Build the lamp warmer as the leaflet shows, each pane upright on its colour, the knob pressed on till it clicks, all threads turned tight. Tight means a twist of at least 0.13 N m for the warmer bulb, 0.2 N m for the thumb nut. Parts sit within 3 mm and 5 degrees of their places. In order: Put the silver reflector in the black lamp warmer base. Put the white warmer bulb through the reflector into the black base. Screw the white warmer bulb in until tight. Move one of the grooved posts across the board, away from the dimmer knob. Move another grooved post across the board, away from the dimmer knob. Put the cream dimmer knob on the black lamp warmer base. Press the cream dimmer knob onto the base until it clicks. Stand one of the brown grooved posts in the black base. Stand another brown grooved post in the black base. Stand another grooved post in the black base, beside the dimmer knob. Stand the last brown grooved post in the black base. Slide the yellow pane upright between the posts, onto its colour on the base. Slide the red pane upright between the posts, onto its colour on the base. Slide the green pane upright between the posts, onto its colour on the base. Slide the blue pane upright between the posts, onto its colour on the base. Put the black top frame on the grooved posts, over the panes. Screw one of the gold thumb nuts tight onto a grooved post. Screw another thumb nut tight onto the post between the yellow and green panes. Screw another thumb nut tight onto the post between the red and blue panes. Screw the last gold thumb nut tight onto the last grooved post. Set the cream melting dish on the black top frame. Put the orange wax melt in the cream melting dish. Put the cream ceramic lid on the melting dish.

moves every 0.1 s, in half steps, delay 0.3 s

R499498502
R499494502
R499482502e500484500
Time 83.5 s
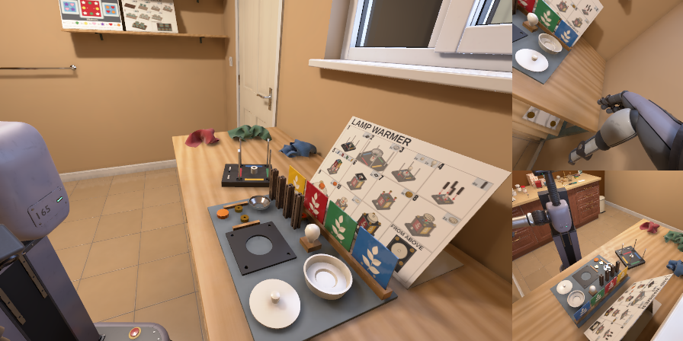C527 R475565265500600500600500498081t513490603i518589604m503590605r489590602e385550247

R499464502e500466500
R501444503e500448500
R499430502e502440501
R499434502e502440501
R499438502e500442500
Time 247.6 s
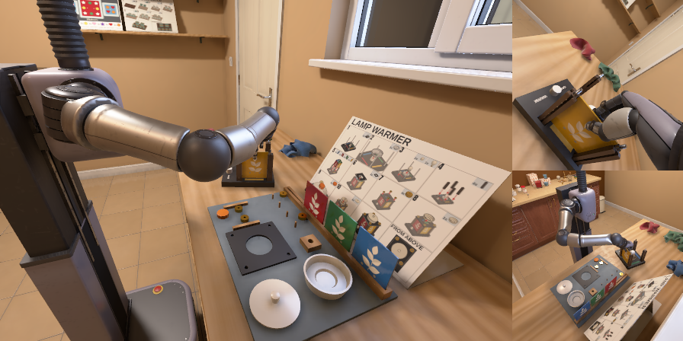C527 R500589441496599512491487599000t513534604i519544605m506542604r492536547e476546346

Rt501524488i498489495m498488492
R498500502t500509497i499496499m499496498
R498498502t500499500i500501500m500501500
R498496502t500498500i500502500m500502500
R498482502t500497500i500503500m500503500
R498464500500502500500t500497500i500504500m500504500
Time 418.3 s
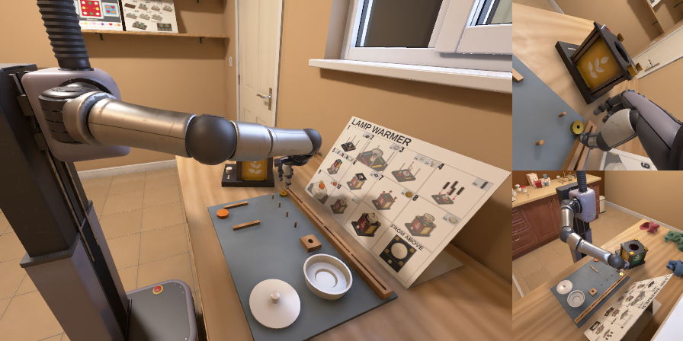C527 R525601419500600500474500597024t512514604i513564606m505536562r492534555e478540352

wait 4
R498506502500496500500t500503500i500497500
R498514502500492500500t501509499i501491499m500500499r500500499
R498524504500484500500t500503500i500496500m499500500r500500501
R498528504500480500500t500499500i500501500r500500501
R498536504500480500500m500500501
R498542502500486500500
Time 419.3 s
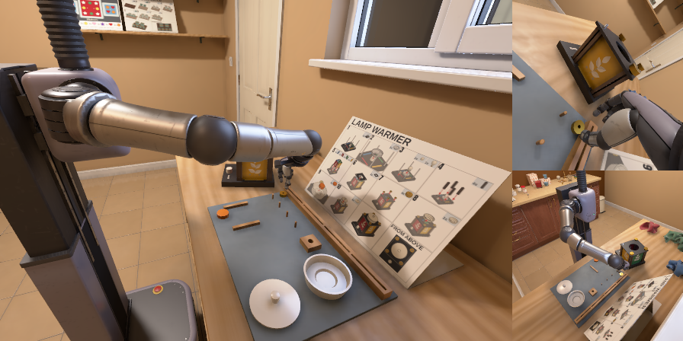C527 R525603419500600500470500596015t513520604i513558605m505536562r492534555e478541353

R498542502
R498534502
R498520500
R498510500
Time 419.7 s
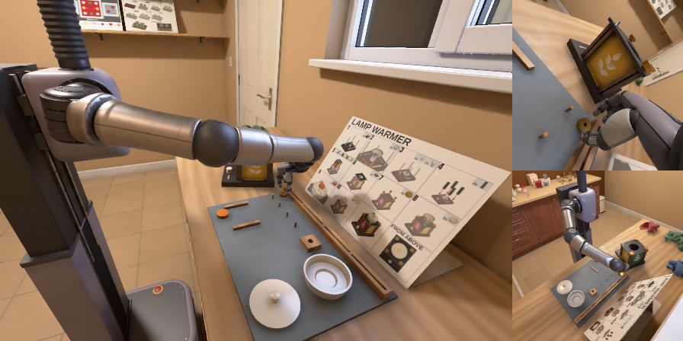C527 R525610419500600500462500592020t513517604i513561605m505536563r492534556e479545358

hold
hold
hold
Rt500504500i500496500
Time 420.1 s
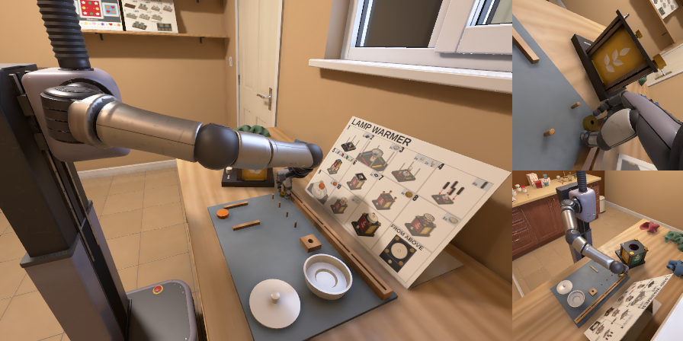C527 R525613419500600500462500592020t513517604i513561605m505536563r492534556e479546359

Rt500505500i500495500
Rt500505500i500495500
Rt500504500i500495500
Rt500504500i500495500
Rt500501500i500498500
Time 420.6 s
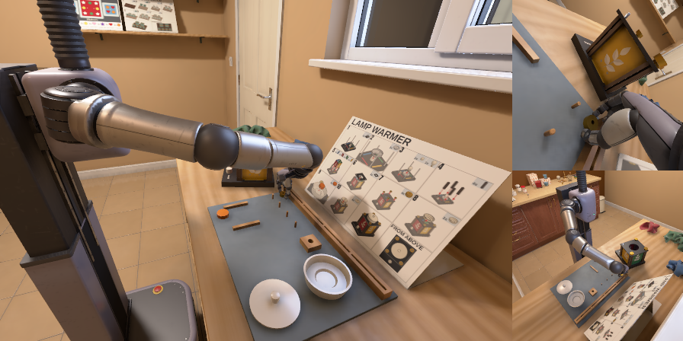C527 R525613419500600500462500592014t513521604i513557605m505536563r492534556e479546359

Rt501507498i501492497m500500498r500500499
Rt501515496i502485495m500500497r500500497
R498494502t502519494i503481493
R496478502m500500497r500500498
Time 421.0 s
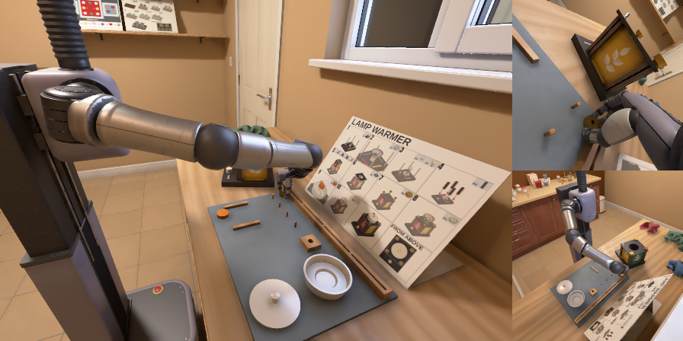C527 R525613419500600500462500592011t513522604i513555606m505536562r492534556e479546359

R496456502t501520493r500500498
R492426503i502482493m500500497r500500498
R486398507500502500500t501519494r500500498
R467374518500508500500t502519494m500500497r500500498e493440452
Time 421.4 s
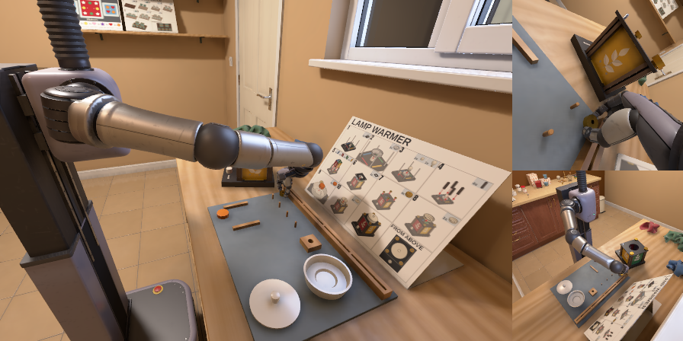C527 R525610419500600500462500592009t513523604i514554605m505537559r492534552e479545358

R446362530500512500500
R419368546500520500500m500500498r500501498
R396384558500524500500
R377412569500530500500m500501498r500501498
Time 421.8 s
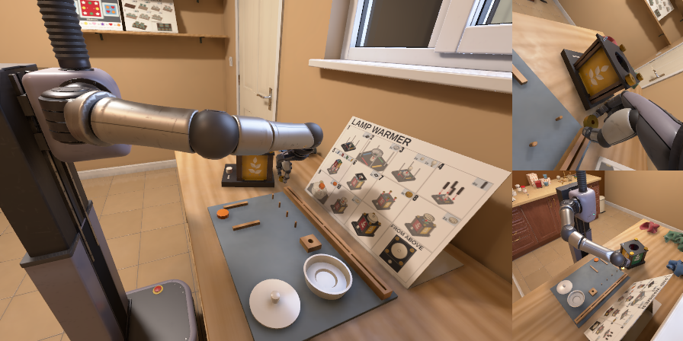C527 R521593421500600500465500594009t513523604i513554605m505537555r492534550e478536352

R365436574500532500500e484446475
R371460572500530502500
R386476562502526502500
R413490548502520502500r500501499
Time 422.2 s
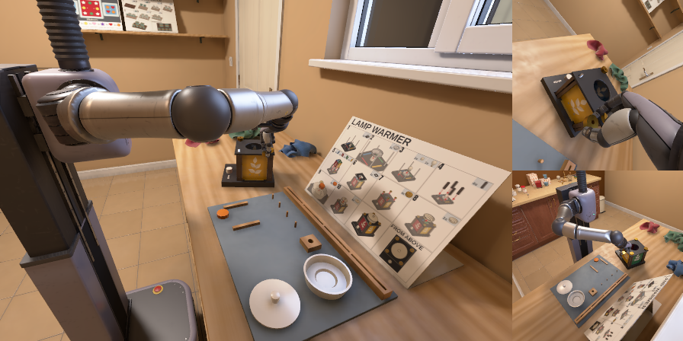C527 R504577431501600499479501598010t513523604i513554605m505537553r492535548e475525345

R438496535502514502500
R463500521500508502500
hold
hold
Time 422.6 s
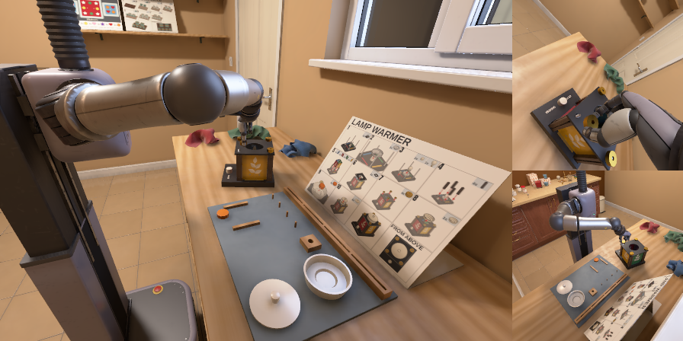C527 R489574440501600500492500600010t513523604i513554605m505538553r491536547e474519346

hold
hold
hold
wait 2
R500500504498500500500
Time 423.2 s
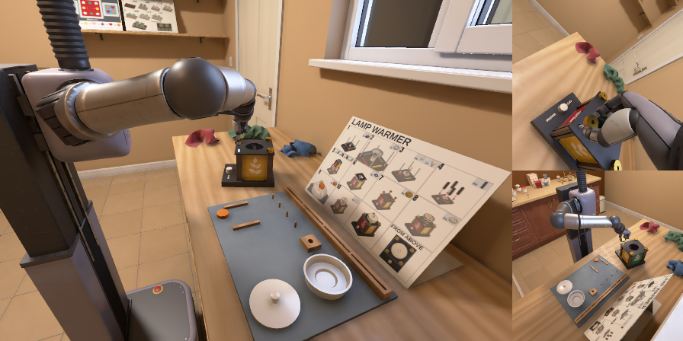C527 R487574441500600500493500600010t513523604i513554605m505538553r491536547e474518347

R500502504
R500508504
R498512502
R498514502
R498514500
R498514502
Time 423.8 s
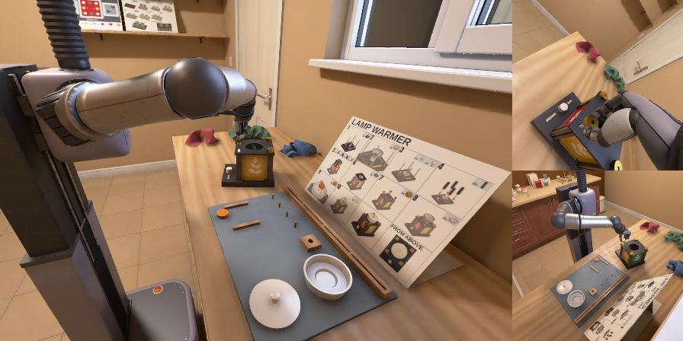C527 R487575441500600499493501600010t513523604i513554605m505538553r491536547e475518347

R498514502
R498514502
R498514500
R498512500
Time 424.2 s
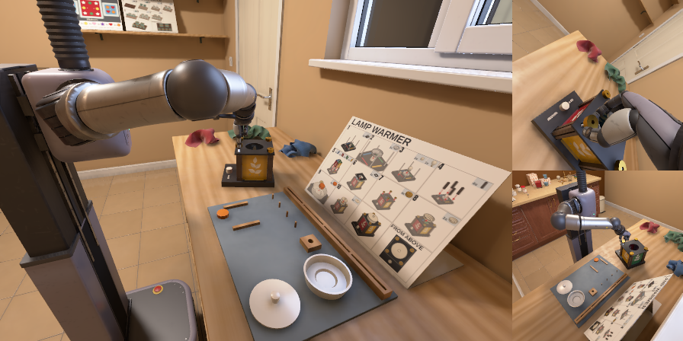C527 R487578441500600499493501600010t513523604i513554605m505538553r491536547e475519348

R498508500
R498504502
hold
R496500502
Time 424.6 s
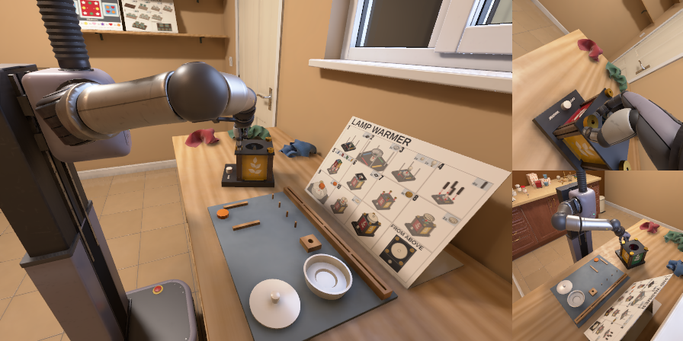C527 R487580441500600499493501600010t513523604i513554605m505538553r491536547e475520348

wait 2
R498500502500522500500e496488494
R498500502500546500500
R498500502500564500500
R496500502500566500500e488454507
R498500502502550500500
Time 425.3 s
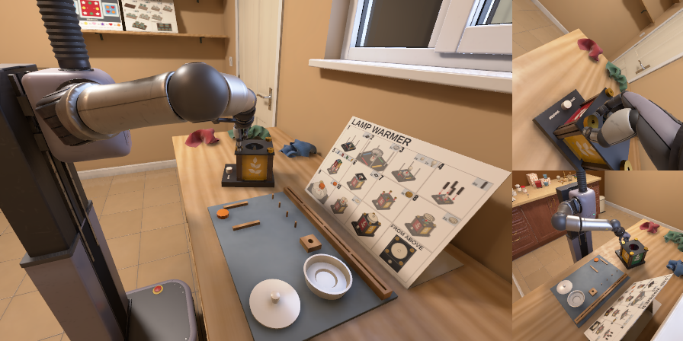C527 R487580441500600499498501600010t513523604i513554605m505538553r491536547e475518348

hold
R498500502
hold
hold
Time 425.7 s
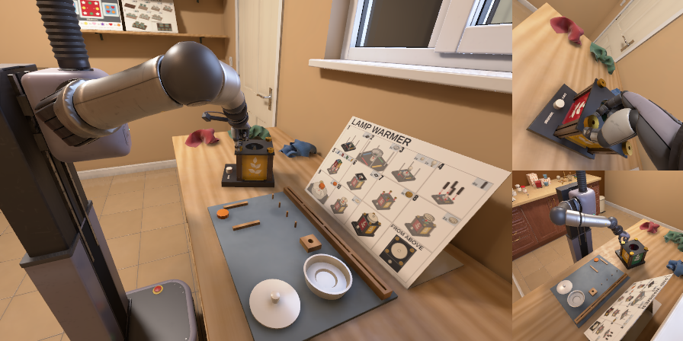C527 R487580441499600500530500595010t512523604i513554605m505538553r491536547e473512348

hold
R498500502498504500500t501510497i502491497
R498500502498506500500t501500500i500499500
R504498500500502500500t500498500i500501500
R510496495500498498500t500497500i500502500
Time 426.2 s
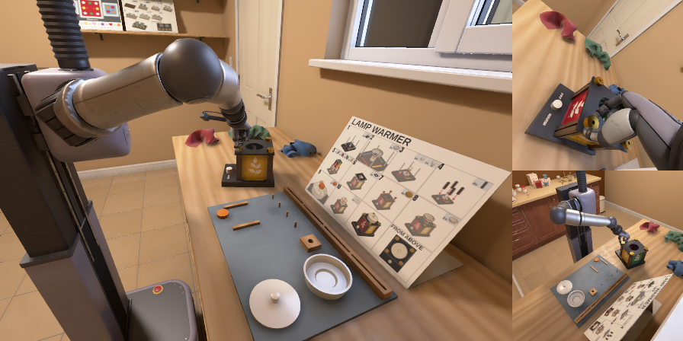C527 R487580441499600500533500594010t512523604i513554605m505538553r491536547e473512349

R517496487502496498500t500497500i500503500
R523496484t500494500i500508500m500499502r500499502
R527496508m500500505r500498505
R521498537t501496500m500500505r500498505
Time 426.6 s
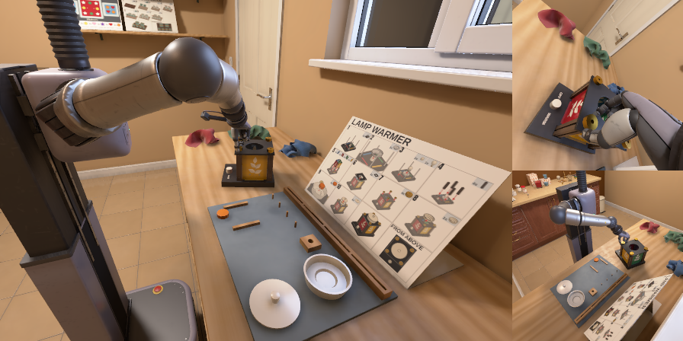C527 R488580440500600500534500594015t512520604i513557605m505538553r491536547e473512348

R484498555m500500505r500499505
R441500548m500500504r500500504
R426500499m500500504r500500503e494486494
R432498453t508504501e482496447
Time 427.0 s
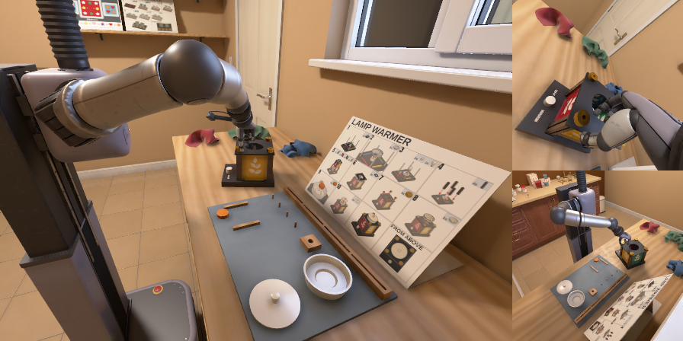C527 R491580443500600500533500594023t512515604i513564605m505537558r492534552e474512351

R487496435t510509501e479508429
R544498445t503503500e486514445
R570500497t500501500e504512502
R562502548
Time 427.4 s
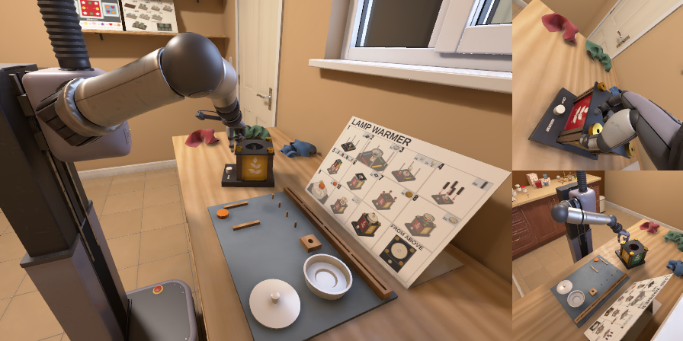C527 R482579440501600500533499594024t513514605i513564605m505537562r492534555e472510347

R505502570i499495500
R448498560
R424498506i500499500
R434496455i500501500e482494449
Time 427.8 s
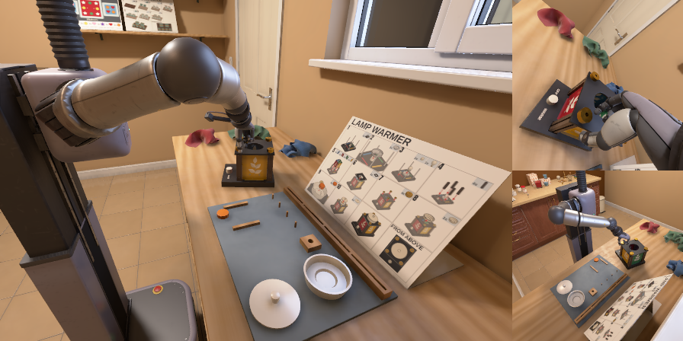C527 R491580443500600500533500594023t513515605i513564605m505537562r492534555e474511351

R491498434t508509500i500501500e481510429
R546498444t502503500e488518445
R570500497e506512504
R560502548t499499500i499496500e520504553
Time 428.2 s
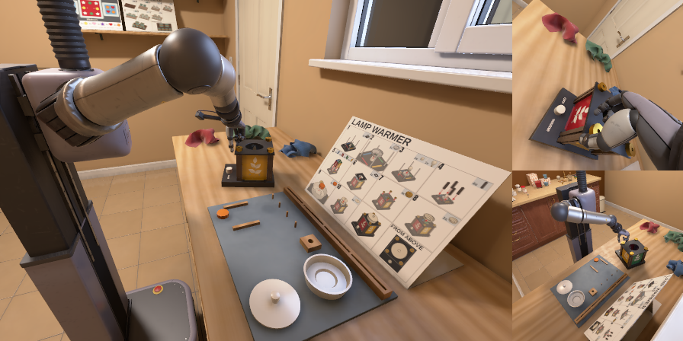C527 R482579440501600500533499594024t513514605i512564605m505537562r492534555e472509348

R503500570i500495500e519490571
R448500560i500498500e508480558
R426498505e492482503
R435498455t506505500e480492451
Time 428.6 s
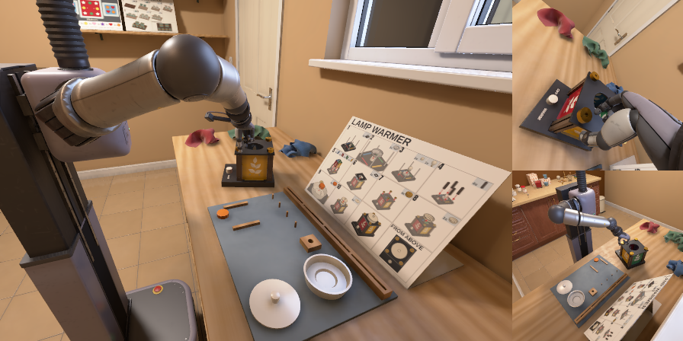C527 R491580443500600500533500594023t513515605i512564606m505537562r492534555e474511351

R491496434t508509500e479506431
R546498444t502503500e486514447
R570500497e506512504
R562502548t499499500i499496499e520504553
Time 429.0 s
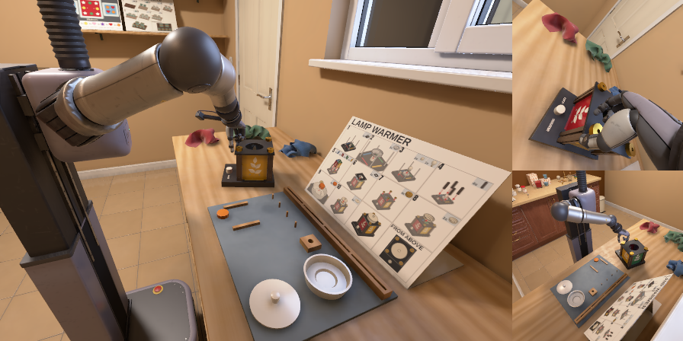C527 R482580440501600500533499594024t513514604i513564606m505537562r492534555e472509348

R503500570e519490571
R448498560e508480558
R424498506e492480503
R434498455t506505500e480490451
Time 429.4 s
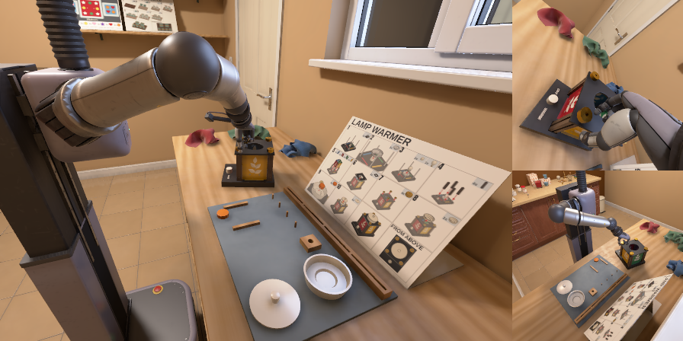C527 R491580443500600500533500594023t513515604i513564605m505537562r492534555e473510351

R489496435t508509500e479504431
R546498444t502503500e488516447
R570500497
R562502548t499499500
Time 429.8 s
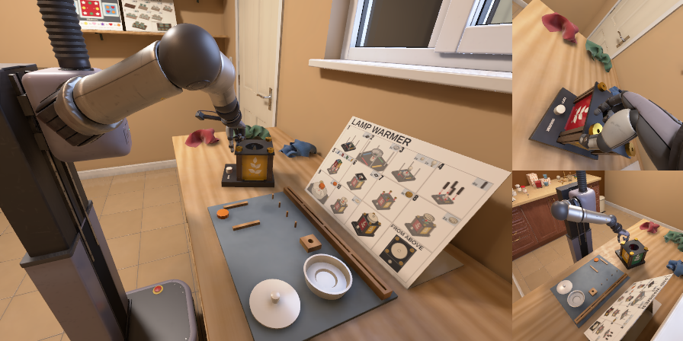C527 R482580440501600500533499594023t513514604i513564605m505537562r492534555e471508348

R505502570
R448500560
R424498506e492482501
R434496455t506504501
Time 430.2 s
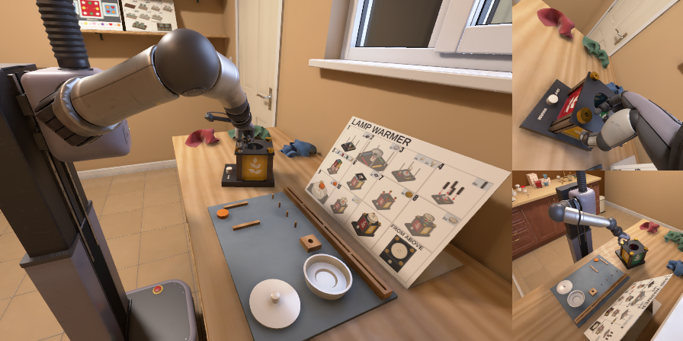C527 R491580443500600500533500594023t513515604i513564605m505537562r492534555e473509352

R489496435t509509501
R546498444t503503500
R570500499t500501500
R562502548i499496500
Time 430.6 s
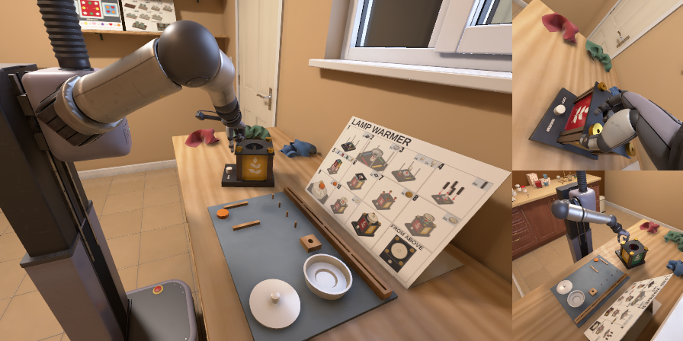C527 R482580440500600500533500594024t513514605i513564605m505537562r492534555e471507349

R505502570t499499500e517490571
R448500560e508482558
R424498506e492482503
R434496455t506504500e480490451
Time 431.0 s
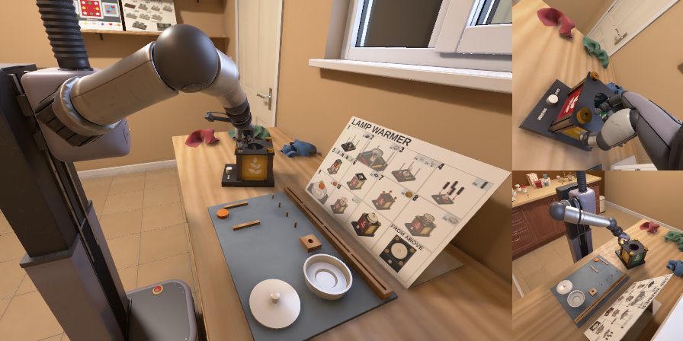C527 R491580443500600500533500594023t513515605i512564605m505537562r492534555e473507353

R489496435t508509500e479504431
R546498444t502503500e488516445
R570500497
R565502541
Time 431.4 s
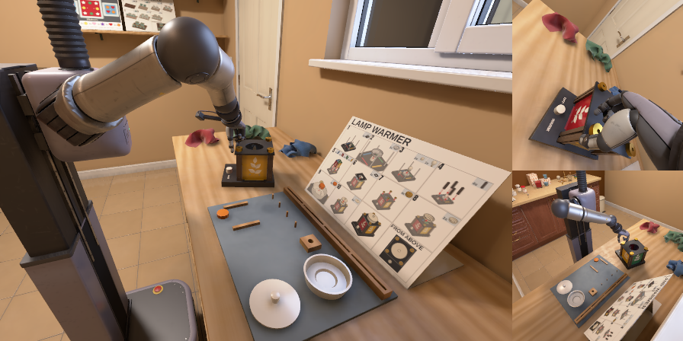C527 R482580440501600500533500594024t512514604i512564605m505537562r492534555e471505349

R529502534i500495500
R498498500i500499500
R484498477
R486496475
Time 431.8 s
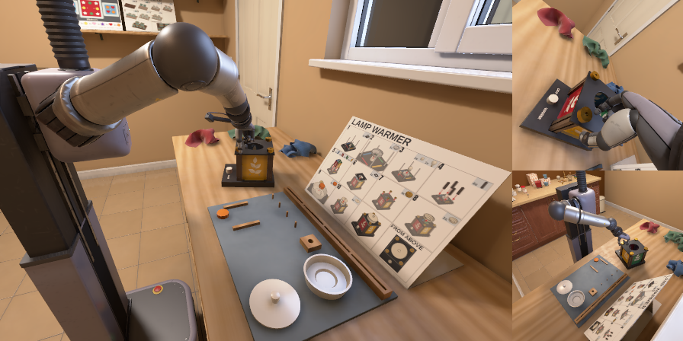C527 R492580441500600500533500594023t513515604i513564605m505537562r492534555e472507352

hold
hold
hold
hold
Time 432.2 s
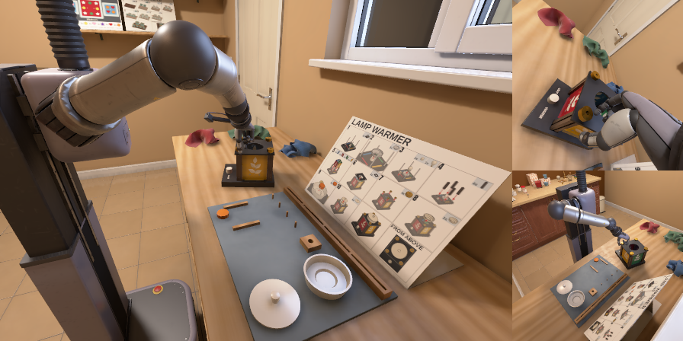C527 R490580438500600501533499594023t513515604i513564605m505537562r492534555e471507348

hold
hold
R498500500
hold
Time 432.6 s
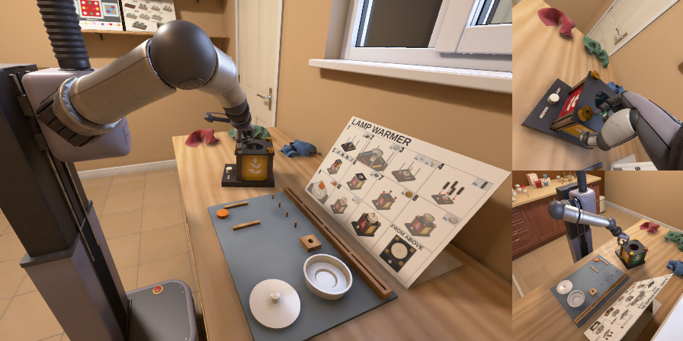C527 R490580438500600500533500594023t513515604i513564605m505537562r492534555e471507348

hold
R510500525
R514500549
R482500561e512490557
R444500550e503480546
R426500497e490480497
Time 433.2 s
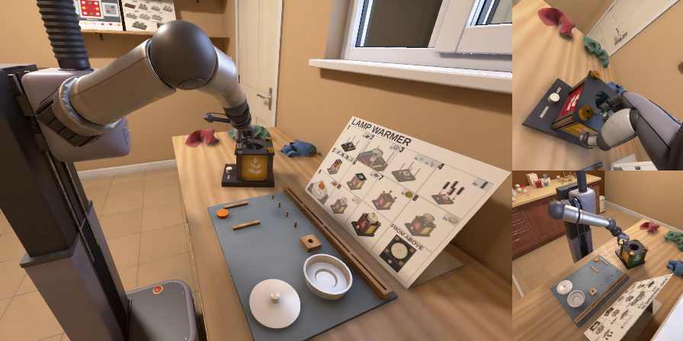C527 R491580439500600500533500594023t513515604i513564605m505537562r492534555e472507351

R434498453e480488451
R489496435500500500500t510508500e481502431
R544498445t503503500e490516445
R570500497t500501500
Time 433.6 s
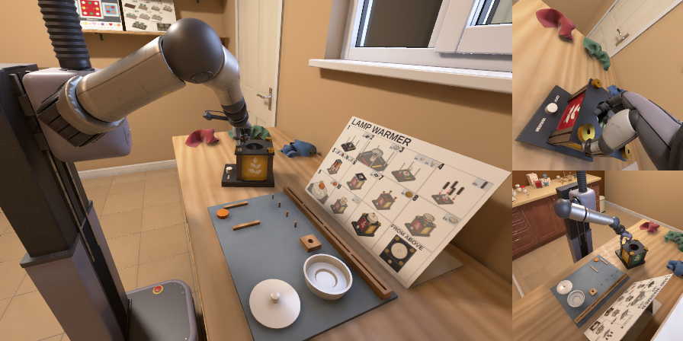C527 R485580444500600500533500594027t509510604i513564605m505537562r492534555e471504354

R562502548
R505500570t499499500i500495499
R448500560i500499500e502476560
R424498506e488474505
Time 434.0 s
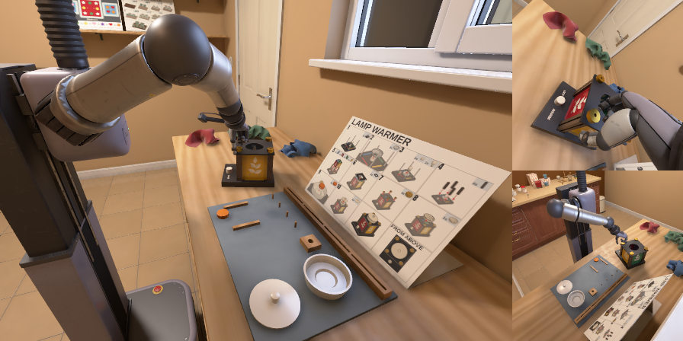C527 R490580438500600500533500594024t513515604i513566606m505537562r492534555e471506350

R434498453t506504500e478486451
R489496433t508508500e481502431
R546498444t502503500
R570500499
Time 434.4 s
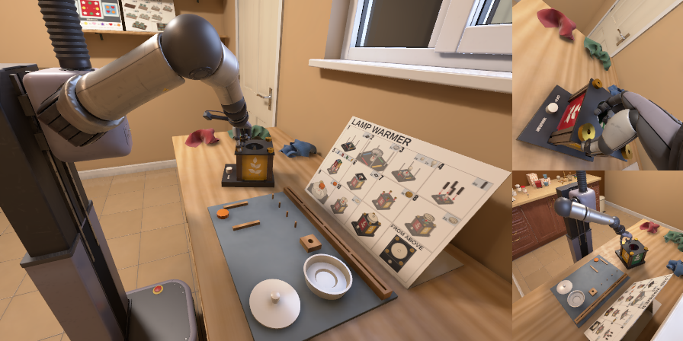C527 R485580444500600500533500595028t509510604i513564605m505537562r492534555e471503354

R562502548
R503502570i499495499
R448498560i500499500e502474560
R424498506e486472507
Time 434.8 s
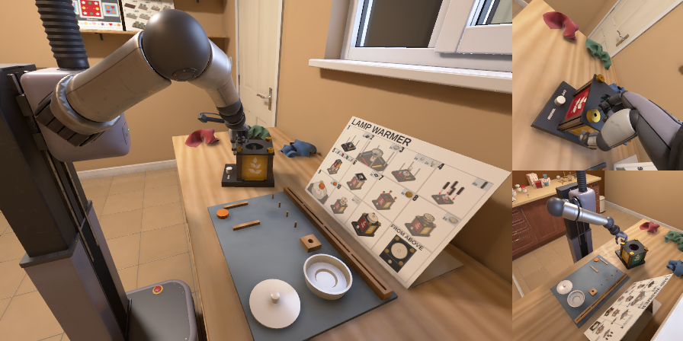C527 R490580438500600500533500595024t513515604i513566606m505537562r492534555e471505351

R434498455e479484453
R491498434t508508500e481500433
R546498444t502503500e492516444
R570500497t500501500e510518499
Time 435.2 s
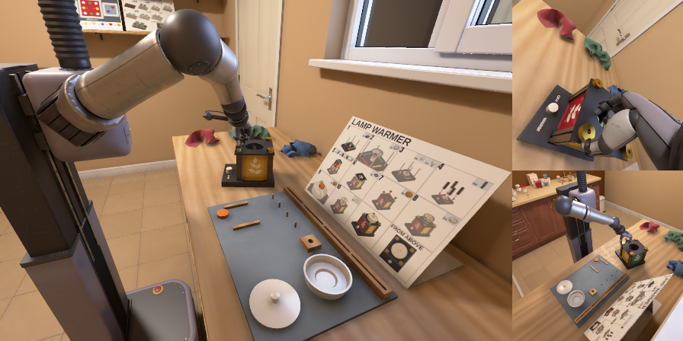C527 R485580444500600500533500595027t510511604i513564605m505537562r492534555e470501355

R562502548t499499500e522514549
R503500570i499495499e513490571
R448498562i500499500e499472562
R424498506e483466509
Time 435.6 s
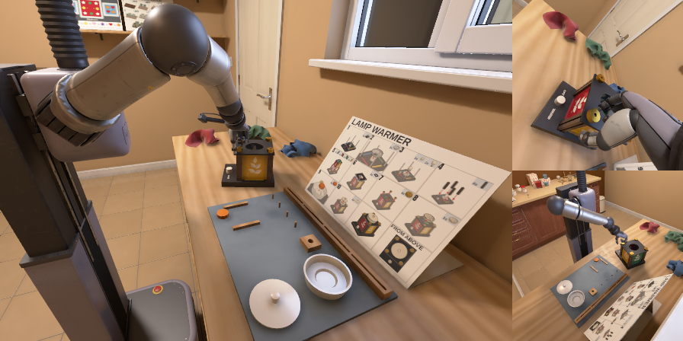C527 R490580438500600500533500594024t513515604i513566606m505537562r492534555e470503352

R434496453t505504500e477478458
R491496432t508509501e481496435
R546498444t503503500e494516444
R570500499t501501500e512522499
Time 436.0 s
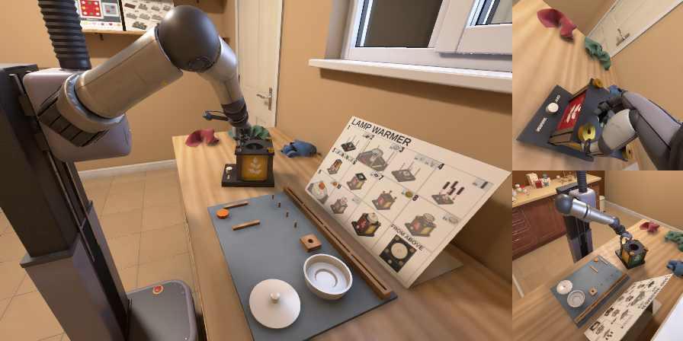C527 R485581444500600500533500595028t509510604i513564606m505537562r492534555e469499356

R562502548t499499500e521516547
R503502570i499495499e513490573
R448500560i500499500e497468566
R424498506e481462515
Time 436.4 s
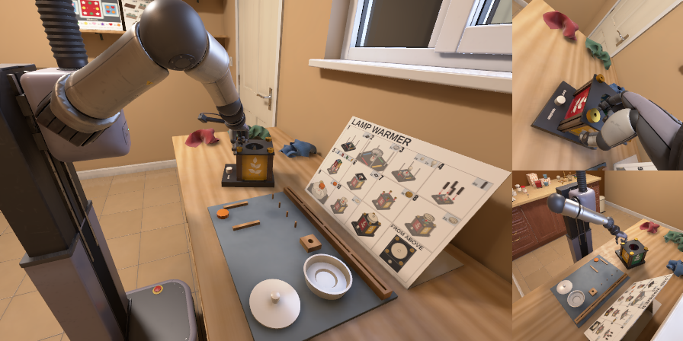C527 R490580438500600500533500595024t513515604i513566606m505537562r492534555e470502353

R434496455t506504500
R491496432t508508500
R546498444t502503500
R570500497
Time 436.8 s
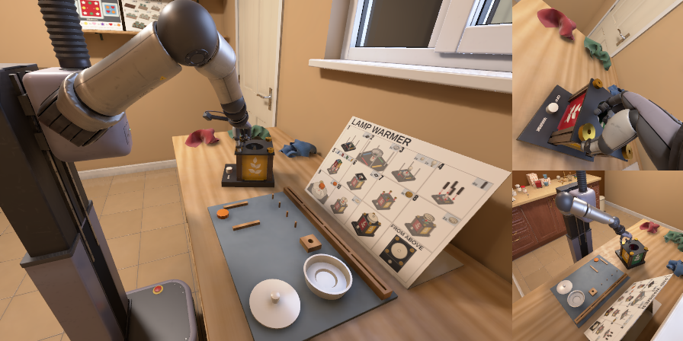C527 R485581444500600500533500595028t509510604i513564606m505537562r492534555e468497358

R562502548
R503502570i499495499e511494571
R448500560e491466571
R424498506e475456520
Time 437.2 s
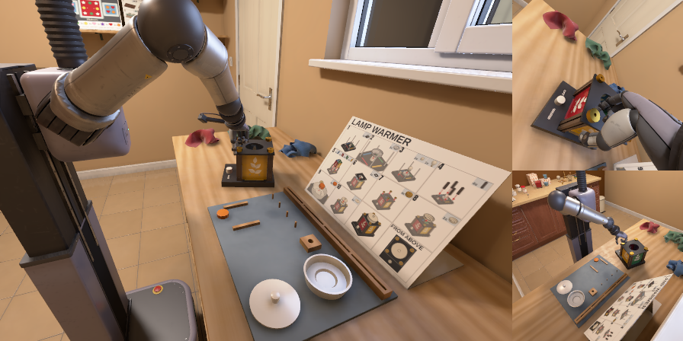C527 R490580438500600500533500594024t513515604i513566606m505537562r492534555e469499354

R434496455i500501500
R491496434t508508500
R546498444t502502500
R570500497
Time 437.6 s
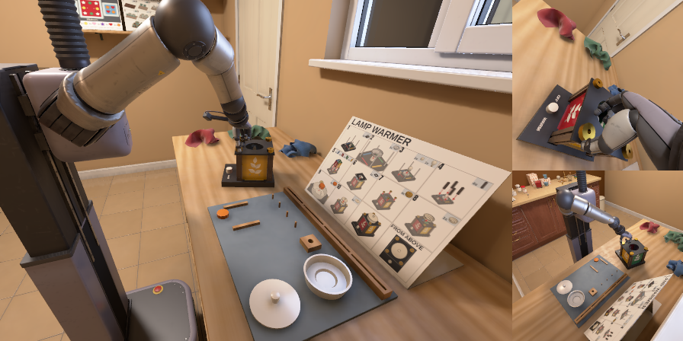C527 R485581444500600500533500595027t509511604i512563605m505537562r492534555e467494360

R561502546
R503502570i499495500e509494572
R448500562i500498500e482458580
R424498508e464442535
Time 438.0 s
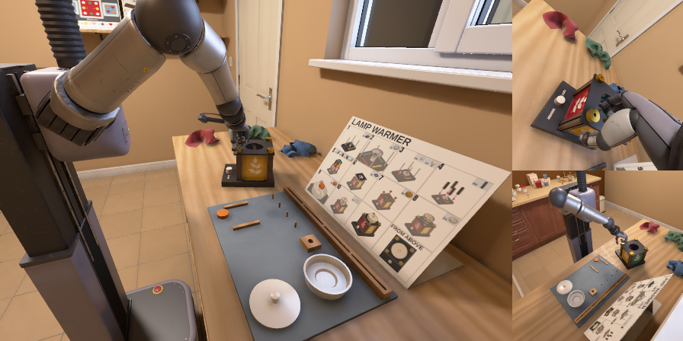C527 R490580438500600500533500594024t513515604i513566605m505537562r492534555e468497356

R434496455
R489496433t508509500i500501500
R546498442t502503500
R570502497
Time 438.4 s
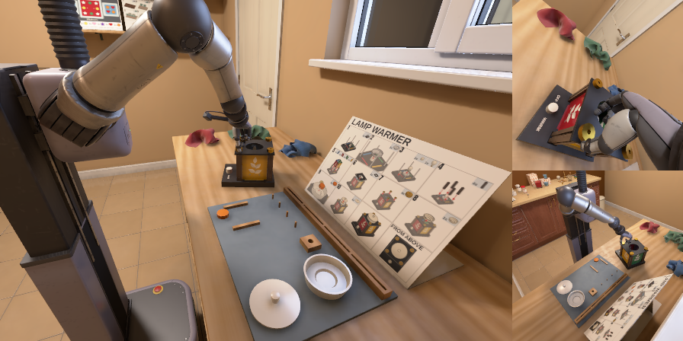C527 R485581444500600500533500595028t510510604i513564605m505537562r492534555e465491363

R565504541i499496500
R528502532t499499500i500495500
R498498500i500498500
R482496477
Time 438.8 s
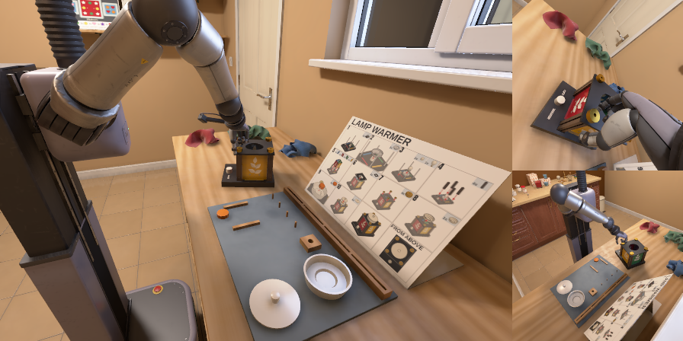C527 R490581438500600500533500594024t513515604i513566605m505537562r492534555e467495358

hold
hold
Ri500501500
R500500502
